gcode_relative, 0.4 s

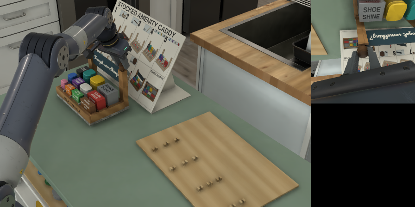R 689 411 193, 41 10 -90, -26 97 -1, 25. Base. Camera -34 -674 963, 51 63 -59, 78 -62 0

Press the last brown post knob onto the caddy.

G91 G1 X-0.3 Y0.0 Z-3.7 A0.1 B-0.1 C0.0 S0.0
